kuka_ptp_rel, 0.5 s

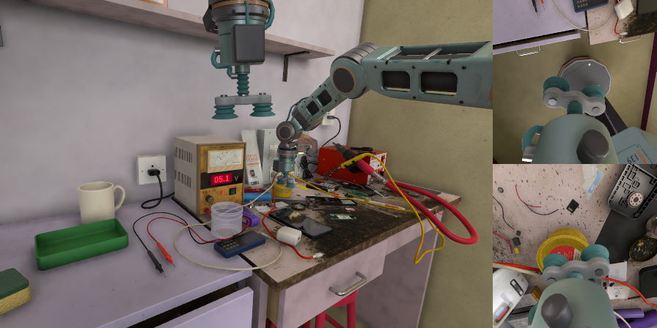R joints 103 25 -36 49 -43 -46 117, 599 -588 34, 0 -1 -100, -90 43 0, 0. L joints 131 2 76 94 64 -40 141, 454 -60 286, -1 -14 -99, -74 -66 10, 40. Torso joints 596. Camera 279 229 298, 49 -84 -21, -86 -51 4

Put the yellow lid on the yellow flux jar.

R: PTP_REL {A1 -0.89, A2 0.12, A3 0.37, A4 -0.35, A5 0.46, A6 0.77, A7 -0.27}
L: PTP_REL {A1 -0.05, A2 -0.23, A3 -0.14, A4 -0.35, A5 0.01, A6 -0.11, A7 -0.15}
